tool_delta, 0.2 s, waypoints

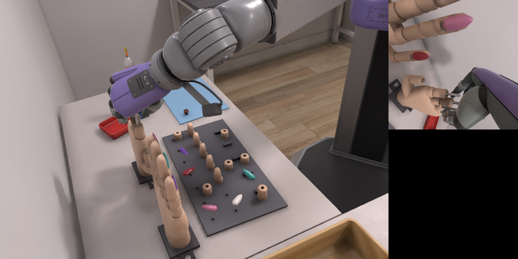R -151 357 515, -25 76 59, -92 0 -39, 10, tips 15 27 122, 15 68 123, 6 36 84, -9 31 78, -18 32 69. Base. Camera 1312, -7 61 79, 99 11 0

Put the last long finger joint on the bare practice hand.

R493500492500500500501t500500500i500500501m500501502r500500500l500500501 B500500500
